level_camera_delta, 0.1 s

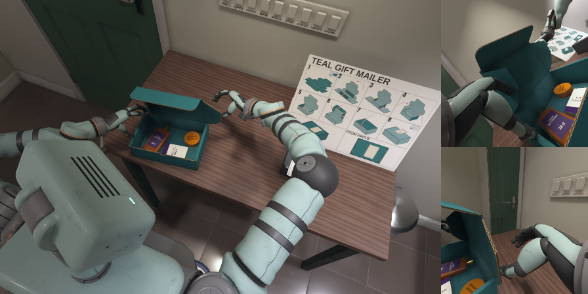R 7 730 564, -74 67 0, -20 -22 95, 49, tips 11 9 105, 17 71 105, 3 71 105. L -259 772 524, 50 82 29, -54 55 -63, 80, tips 13 6 104, 18 -86 105, 4 -87 106. Base. Camera 1686, 2 87 49, 100 -2 0

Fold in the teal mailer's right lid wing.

R487497482502500500501t502499499i500500500m500500500 L503511504502499498501t498508497i501498500m500500500 B500500500
